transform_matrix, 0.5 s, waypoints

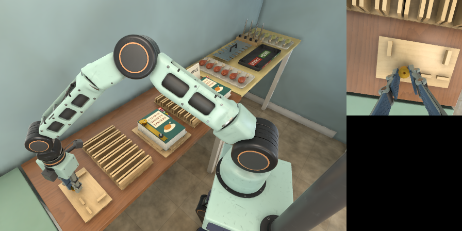R 575 172 37, 1 0 -100, -100 -5 -1, 24. Base. Camera 122 378 744, 24 -68 -69, -93 -36 2
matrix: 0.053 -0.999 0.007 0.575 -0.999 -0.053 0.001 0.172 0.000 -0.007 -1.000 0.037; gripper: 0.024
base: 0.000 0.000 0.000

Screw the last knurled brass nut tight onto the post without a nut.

matrix: 0.243 -0.970 0.001 0.537 -0.970 -0.243 -0.001 0.121 0.002 0.000 -1.000 0.093; gripper: 0.001
